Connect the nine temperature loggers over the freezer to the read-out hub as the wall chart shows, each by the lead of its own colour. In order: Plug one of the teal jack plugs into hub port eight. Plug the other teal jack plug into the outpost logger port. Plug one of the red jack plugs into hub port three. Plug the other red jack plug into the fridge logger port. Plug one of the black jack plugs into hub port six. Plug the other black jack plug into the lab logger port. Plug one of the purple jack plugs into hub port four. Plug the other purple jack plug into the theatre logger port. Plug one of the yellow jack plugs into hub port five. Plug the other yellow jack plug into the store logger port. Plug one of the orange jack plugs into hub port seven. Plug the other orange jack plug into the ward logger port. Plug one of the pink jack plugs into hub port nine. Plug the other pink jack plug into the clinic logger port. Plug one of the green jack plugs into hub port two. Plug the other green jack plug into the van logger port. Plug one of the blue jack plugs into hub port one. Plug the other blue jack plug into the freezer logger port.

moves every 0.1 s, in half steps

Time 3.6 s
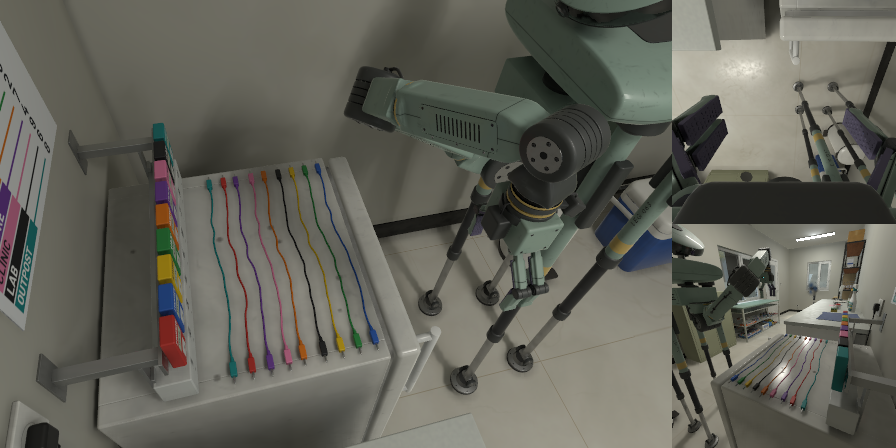C551 R565641344500600500475500597120e523620414

hold
B501503500
B504510500
B507520501
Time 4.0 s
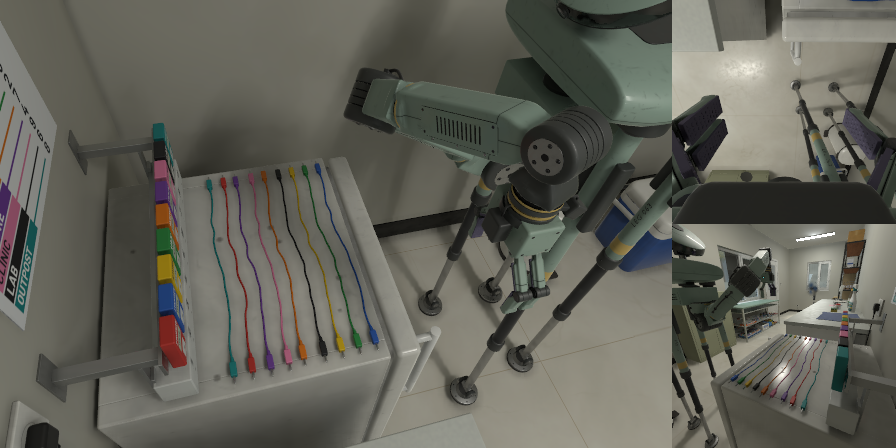C551 R565641342500600500475500597120e523620413

B511528501
B512533501
B512533501
B511530501
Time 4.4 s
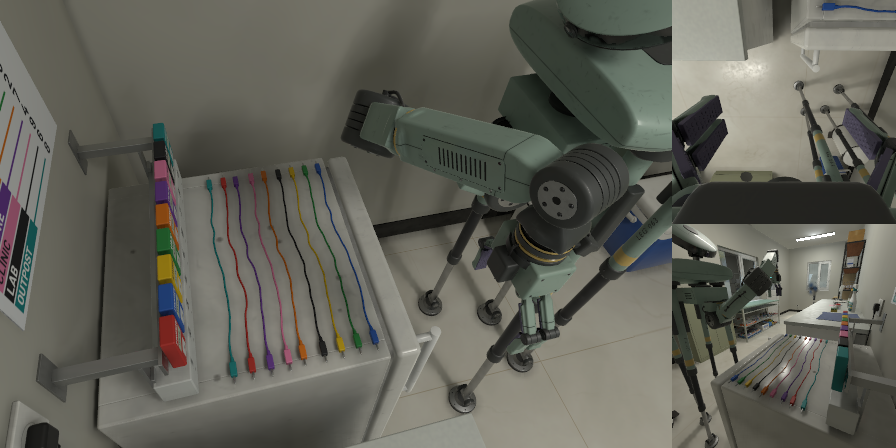C551 R564641327500600500475500597120e522620399

B509523501
B506514501
hold
hold
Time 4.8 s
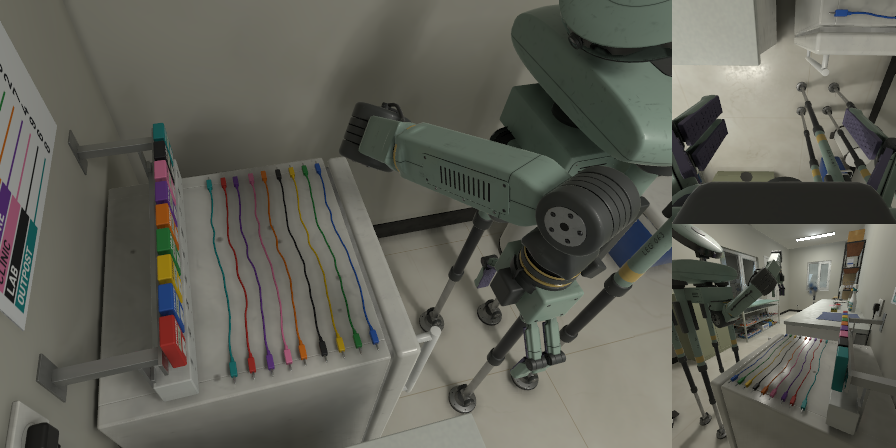C551 R563641321500600500475500597120e521620391

hold
hold
hold
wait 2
E490490
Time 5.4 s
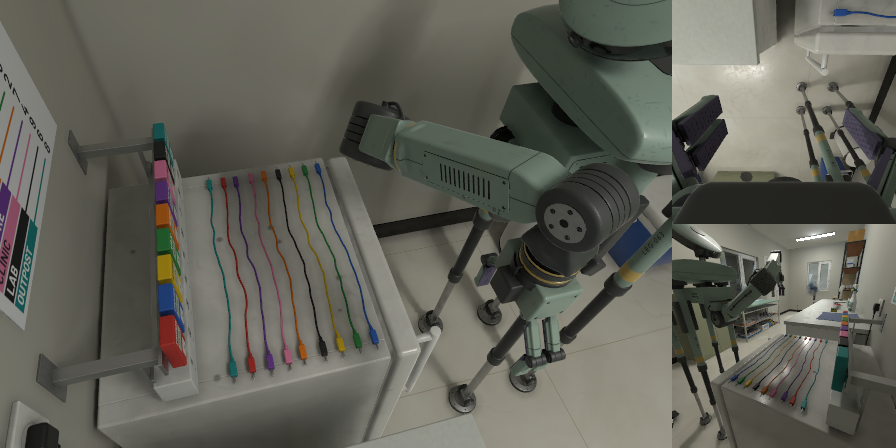C551 R563641322500600500475500597120e521620391

E474475
E463465
E468470
hold
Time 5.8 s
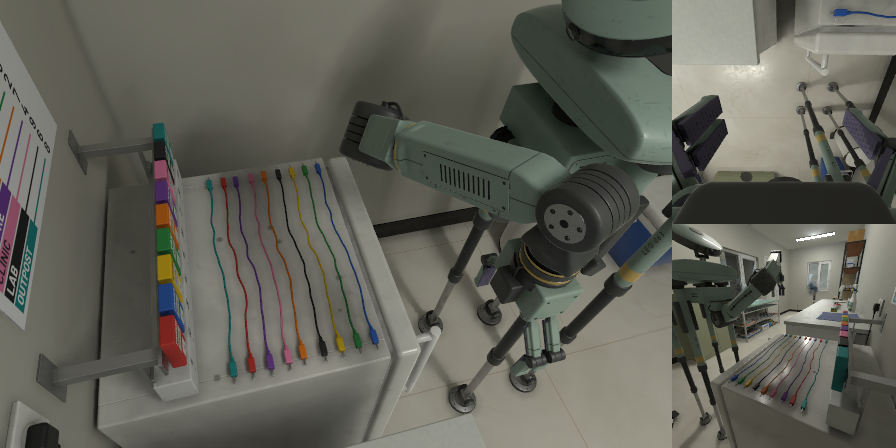C551 R563641321500600500475500597120e521620391

hold
hold
hold
hold
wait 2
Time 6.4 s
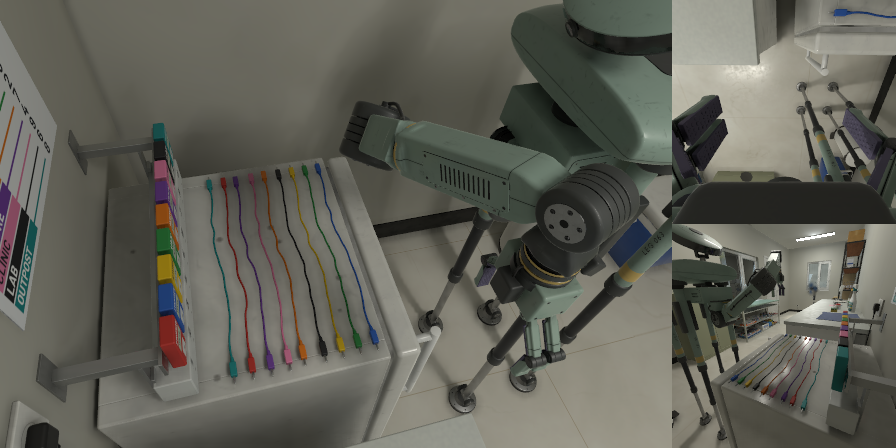C551 R563641321500600500475500597120e521620391

Re506488509
Re512474521
Re516468525
R500502502498502498500e510478524
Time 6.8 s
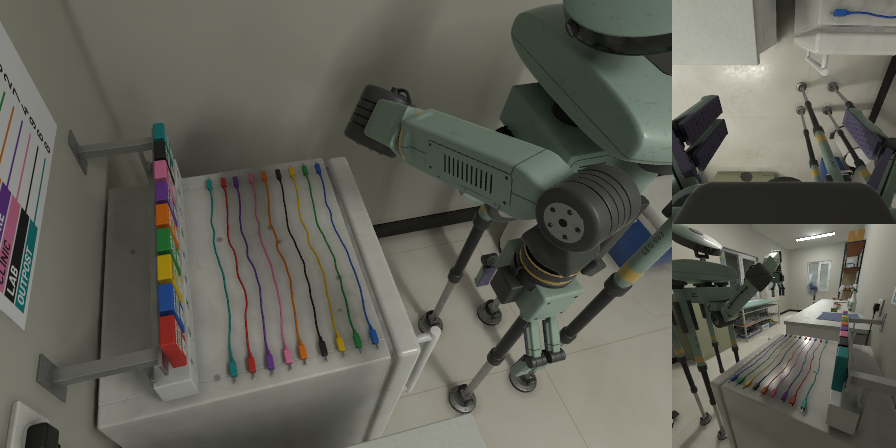C551 R563641322500600500475500597120e523615394

R501506504498504489500e500494524
R505512507496510479500
R512516512494516466500
R517514517490524453500
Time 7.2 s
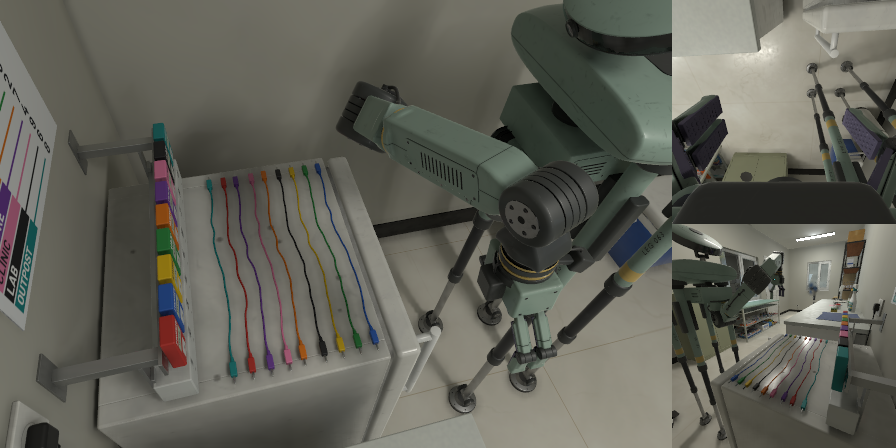C551 R565644323519598495485508599120e520618400

R525504521489534439500
R530486522489538429500e455584579
R532464522488542422500e464586585
R529442522490542421500
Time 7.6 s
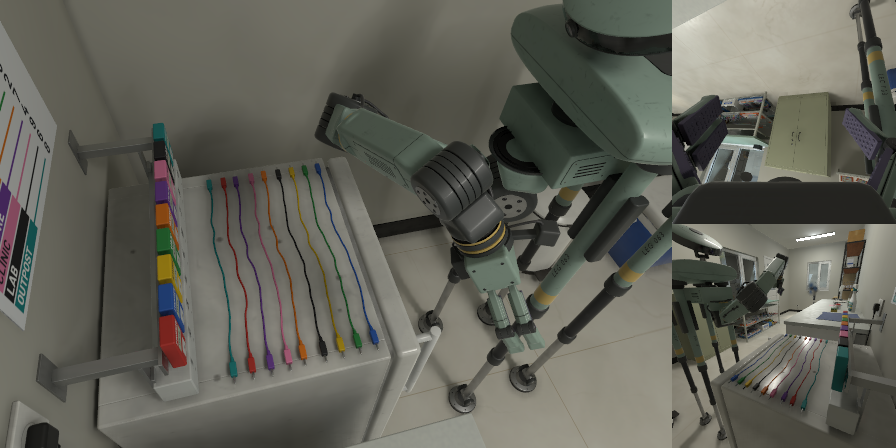C551 R571639328561576475520515597120e511634416

R523422519491542419500
R511406516493542417500
R499392518495540416500
R485386517497538418500e507564572
